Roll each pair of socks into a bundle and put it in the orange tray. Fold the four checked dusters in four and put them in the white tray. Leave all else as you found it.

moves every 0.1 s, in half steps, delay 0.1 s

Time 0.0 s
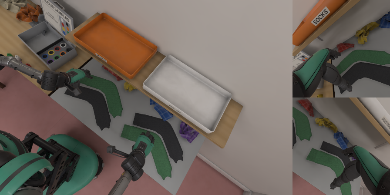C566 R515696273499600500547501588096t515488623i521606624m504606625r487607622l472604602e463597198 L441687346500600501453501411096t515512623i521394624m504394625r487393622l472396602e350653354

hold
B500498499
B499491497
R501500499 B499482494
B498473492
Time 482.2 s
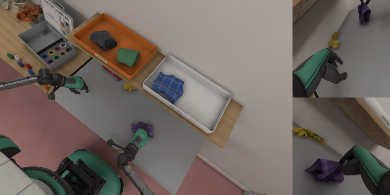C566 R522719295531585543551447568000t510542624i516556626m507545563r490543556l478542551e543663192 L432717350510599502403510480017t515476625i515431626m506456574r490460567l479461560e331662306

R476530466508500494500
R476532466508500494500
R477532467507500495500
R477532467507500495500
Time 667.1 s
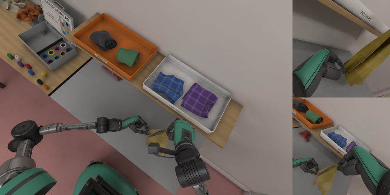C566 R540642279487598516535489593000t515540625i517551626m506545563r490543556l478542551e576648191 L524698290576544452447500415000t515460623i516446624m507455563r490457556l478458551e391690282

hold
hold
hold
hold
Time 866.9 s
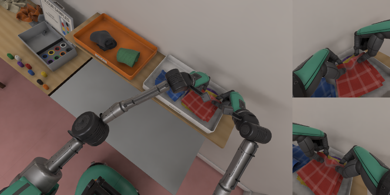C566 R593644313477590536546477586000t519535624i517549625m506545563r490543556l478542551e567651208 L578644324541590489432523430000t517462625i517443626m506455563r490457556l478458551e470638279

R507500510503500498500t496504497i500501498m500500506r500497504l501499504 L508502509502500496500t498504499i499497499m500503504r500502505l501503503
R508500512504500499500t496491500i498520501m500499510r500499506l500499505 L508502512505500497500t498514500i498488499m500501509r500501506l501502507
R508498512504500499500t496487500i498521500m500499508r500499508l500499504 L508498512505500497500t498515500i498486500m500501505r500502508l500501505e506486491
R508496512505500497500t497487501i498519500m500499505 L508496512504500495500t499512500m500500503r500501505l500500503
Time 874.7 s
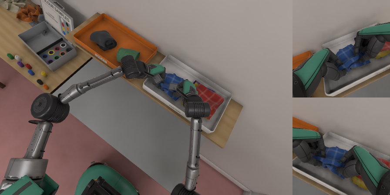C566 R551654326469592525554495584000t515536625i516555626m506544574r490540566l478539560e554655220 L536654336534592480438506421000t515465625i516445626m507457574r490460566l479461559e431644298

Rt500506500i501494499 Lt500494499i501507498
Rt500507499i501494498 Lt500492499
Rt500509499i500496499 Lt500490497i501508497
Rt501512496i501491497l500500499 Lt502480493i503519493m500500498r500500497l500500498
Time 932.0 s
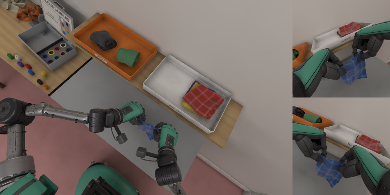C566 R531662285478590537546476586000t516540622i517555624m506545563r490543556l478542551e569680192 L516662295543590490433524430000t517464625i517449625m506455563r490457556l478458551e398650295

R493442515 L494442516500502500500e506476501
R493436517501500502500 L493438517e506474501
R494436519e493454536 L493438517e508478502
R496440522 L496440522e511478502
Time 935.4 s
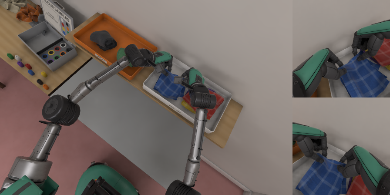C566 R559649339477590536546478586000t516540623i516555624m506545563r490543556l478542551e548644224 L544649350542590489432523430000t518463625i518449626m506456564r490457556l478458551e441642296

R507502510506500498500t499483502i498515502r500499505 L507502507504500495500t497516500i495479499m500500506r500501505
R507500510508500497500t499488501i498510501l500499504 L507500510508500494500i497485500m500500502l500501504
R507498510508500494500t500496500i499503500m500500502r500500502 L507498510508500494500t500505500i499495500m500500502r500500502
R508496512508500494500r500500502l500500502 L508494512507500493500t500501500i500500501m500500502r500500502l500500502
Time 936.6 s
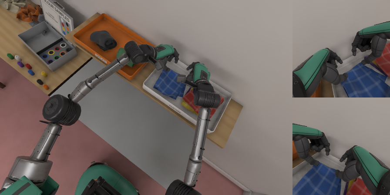C566 R562640342481588544545468583017t515524624i515569625m506543574r490541566l479539560e548641224 L546640353549587496435533432021t515478624i515428626m507457574r490460566l479461560e443639295

R502500447472510505500 L479500466482490523500
R501512453470512502500 L482512474483490521500
R501510473480508499500 L491510487489494512500
R499502491 L497504495
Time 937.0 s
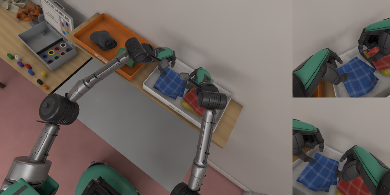C566 R562639330481594528552485584017t515524624i515569625m506543574r490541566l479539560e550638222 L541639346536593488436515425021t515478624i515428626m507457574r490460566l479461560e443635294

hold
hold
R498492480502498499500t500497500i500503500e526512485 L485492489502502499500t500503500i500497499
R496484459506496498500t500491500i500509500e549528473 L469484476505504497500t500508500i500492499
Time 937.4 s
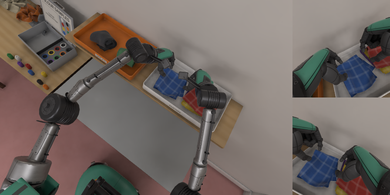C566 R562639329482595526553488584017t515524624i515569625m506543574r490541566l479539560e550638222 L541639346534593487436513424021t515478624i515428626m507457574r490460566l479461560e443634294

R494478439509494499500t500486500i500514500e560540461 L453478464508504494500t500512500i500488500
R492474425509492499500 L445476455508506494500
R495478419507492500500 L441478453507506495500e424506509
R499486418506494501500i500502500 L442484455503504498500e426504502
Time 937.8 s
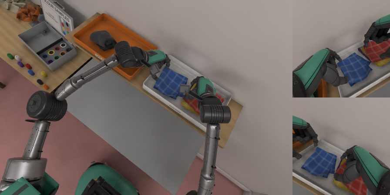C566 R561635318482594530550482585036t515512624i515582625m506543574r490541566l479539560e561645214 L532636339537592491435519427037t515489624i515417625m506457574r490460566l479461560e429637297

R501490417506496501500 L442488458502504499500
R501490417506496501500 L443488459503504498500
R502494416503496501500 L442492458503504498500
R502496416503496501500 L443496457
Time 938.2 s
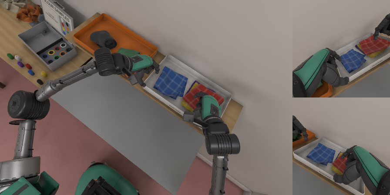C566 R560633300482592535547477585039t515509624i515584625m506543574r490541566l479539560e571653203 L520633330539592493433523429039t515491624i515416626m506457574r490460566l479461560e414638298

R505500416 L445498460502502499500
R508504417501498502500 L448502460
R509506418e526518439 L449504462
R510508420498498501500 L451506464
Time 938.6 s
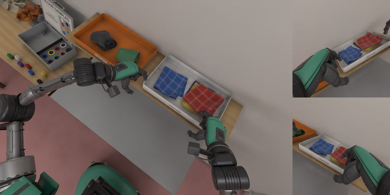C566 R561633282481591537546475585039t515509624i515584625m506543574r490541566l479539560e577659191 L508633321540591494433525430039t515491624i515416626m506457574r490460566l479461560e401641295

R510508430 L458506468
R507506447 L469506476
R504504471 L484504487
L493500497
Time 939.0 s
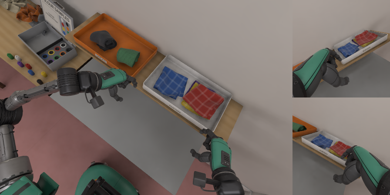C566 R562634268481591536545475586039t515509624i515584625m506543574r490541566l479539560e581662179 L499634315540591494433525430039t515491624i515416626m506457574r490460566l479461560e391643292

hold
hold
hold
hold
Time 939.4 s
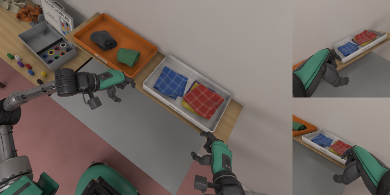C566 R563635266480591536545476586039t515509624i515584625m506543574r490541566l479539560e581663178 L498634314540591493433524430039t515491624i515416626m506457574r490460566l479461560e390643292

hold
hold
hold
hold
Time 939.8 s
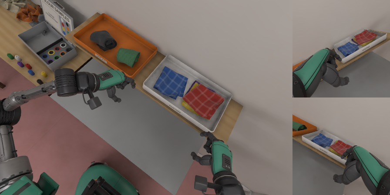C566 R563635266480591536545476586039t515509624i515584625m506543574r490541566l479539560e581663178 L498634314540591493433524430039t515491624i515416626m506457574r490460566l479461560e390643292

hold
hold
hold
hold
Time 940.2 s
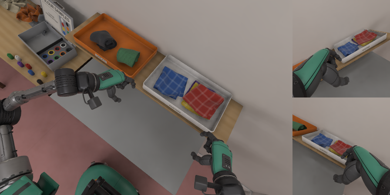C566 R563635266480591536545476586039t515509624i515584625m506543574r490541566l479539560e581663178 L498634314540591493433524430039t515491624i515416626m506457574r490460566l479461560e390643292

done
